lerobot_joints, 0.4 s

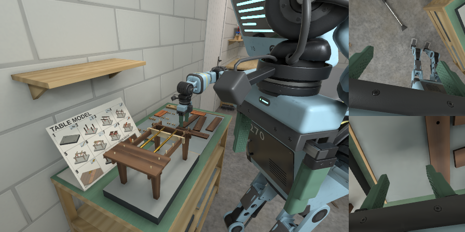R joints 99 97 -88 132 -93 84 76, 295 -435 123, 0 0 -100, -65 -76 0, 65. L joints 150 55 -95 98 120 -115 49, 400 318 440, 0 0 -100, 0 -100 0, 110. Torso joints 470. Base. Camera 573 490 621, -21 -88 -43, -97 22 1
{"right_j1.pos": 99.2, "right_j2.pos": 97.3, "right_j3.pos": -87.8, "right_j4.pos": 131.9, "right_j5.pos": -93.4, "right_j6.pos": 84.4, "right_j7.pos": 75.6, "right_grip.pos": 59, "left_j1.pos": 150.4, "left_j2.pos": 54.7, "left_j3.pos": -95.1, "left_j4.pos": 97.7, "left_j5.pos": 120.1, "left_j6.pos": -115.0, "left_j7.pos": 49.0, "left_grip.pos": 100, "t1.pos": 470.1, "forward.pos": 0.0, "left.pos": 0.0, "turn_left.pos": 0.0}

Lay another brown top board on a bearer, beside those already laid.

{"right_j1.pos": 97.0, "right_j2.pos": 106.1, "right_j3.pos": -100.5, "right_j4.pos": 128.0, "right_j5.pos": -100.7, "right_j6.pos": 71.8, "right_j7.pos": 63.9, "right_grip.pos": 59, "left_j1.pos": 150.0, "left_j2.pos": 54.7, "left_j3.pos": -95.3, "left_j4.pos": 97.8, "left_j5.pos": 119.9, "left_j6.pos": -114.8, "left_j7.pos": 48.9, "left_grip.pos": 100, "t1.pos": 471.8, "forward.pos": 0.0, "left.pos": 0.0, "turn_left.pos": 0.0}
